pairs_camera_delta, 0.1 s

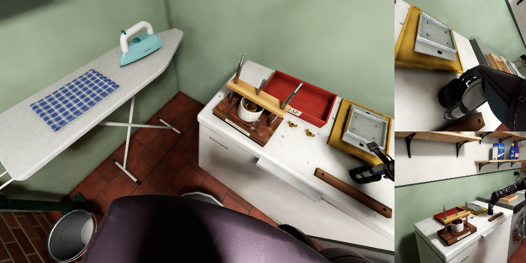R 588 142 496, 1 49 87, 97 -21 11, 74, tips 13 -4 104, 17 83 106, 3 82 105, -11 83 102, -23 83 89. Base. Head 15 60. Camera 553, 0 -49 -87

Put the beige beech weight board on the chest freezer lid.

position x=+0 y=-17 z=-28 rotation rx=+0.0 ry=-0.5 rz=-0.8 grip=+7 thumb thumb_x=+0 thumb_y=-4 thumb_z=+0 index index_x=+0 index_y=+3 index_z=+0 middle middle_x=+0 middle_y=+4 middle_z=+0 ring ring_x=+0 ring_y=+4 ring_z=+0 little little_x=+0 little_y=+3 little_z=-2 | base forward=+0 left=+0 turn_left=+0.0
